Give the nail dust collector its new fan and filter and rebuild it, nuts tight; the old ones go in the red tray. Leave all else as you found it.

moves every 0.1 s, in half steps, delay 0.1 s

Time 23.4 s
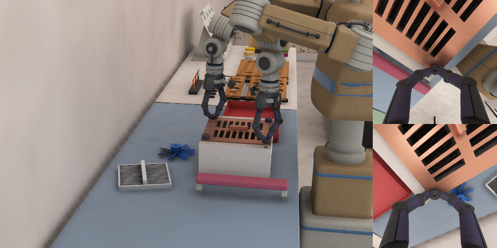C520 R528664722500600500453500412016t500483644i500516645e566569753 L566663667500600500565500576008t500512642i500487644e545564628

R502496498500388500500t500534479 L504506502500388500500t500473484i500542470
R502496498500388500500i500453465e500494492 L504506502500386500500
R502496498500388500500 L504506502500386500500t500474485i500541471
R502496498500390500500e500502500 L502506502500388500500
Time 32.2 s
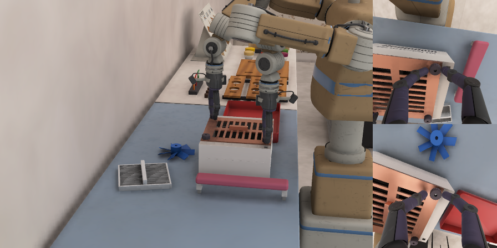C520 R528664721500600500504500600031t500476646i500524646e566569753 L566664668500600500479500402027t500522645i500478646e544569627

R502498500500612500500 L502498500500614502500
R502496500500612500500 L502496500500614500500i500499501e502486500
R504498500500612500500 L502498500500612500500
R504498500502610500500e496514500 L502498500500610500500
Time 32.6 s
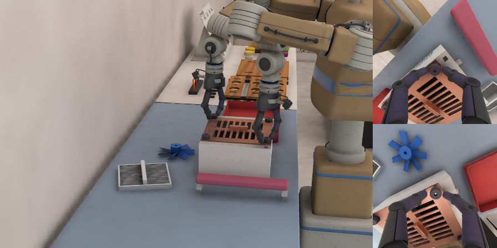C520 R528663721500600499578500563032t500476646i500524646e565574755 L566664668500600500413500452030t500524646i500477646e545566627

R504498500502610500500e498504494 L502498500500610500500
R502496498500610500500e500496490 L502498500500610500500
R502496498500610500500e498498496 L502498498500610500500
R504496500500608500500e500502494 L504496498500608500500
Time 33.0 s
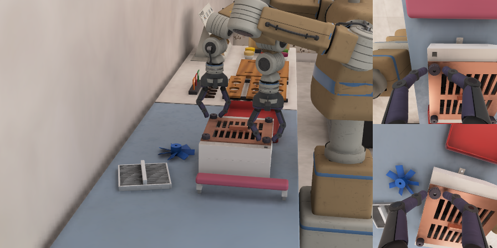C520 R528664721500600500599500484032t500476646i500524646e565574755 L566664668500600500405500532030t500524646i500477647e546564628

R504498502500610500500e500504494 L502496500500610502500
R504498500500612500500e498504498 L502498500500612500500
R502496500500614500500e498502498 L502496500500612500500
R504500500500610500500e500500494 L504498498500610500500
